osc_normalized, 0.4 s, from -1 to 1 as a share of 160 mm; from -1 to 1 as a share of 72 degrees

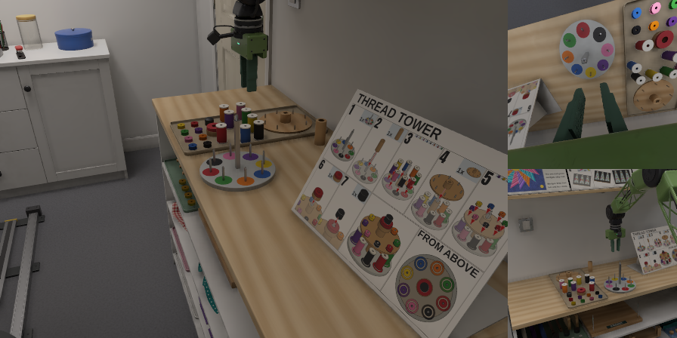R 912 -65 1038, 0 0 -100, 0 100 0, 27. Base. Camera 535 -995 1369, 34 81 -48, 92 -39 0

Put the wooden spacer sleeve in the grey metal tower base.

[0.537, 0.128, -0.236, 0.000, 0.000, 0.000, 0.12, 0.000, 0.000, 0.000]
